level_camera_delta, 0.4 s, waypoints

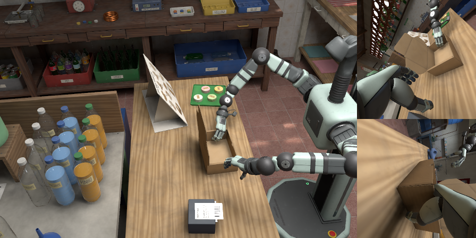R 140 1230 1256, -45 88 -15, 8 -13 -99, 23, tips 10 21 104, 17 57 105, 4 57 105, -11 58 103. L 186 1076 895, -21 97 13, 62 24 -75, 61, tips 12 -2 105, 18 -76 105, 3 -76 105, -11 -76 102. Base. Camera 2069, -3 65 76, 100 5 0

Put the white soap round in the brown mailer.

R501484501503500495506t502497500i501504500m499504500r500503500 Lt500500500i500500500m500499500r500499500 B500500500
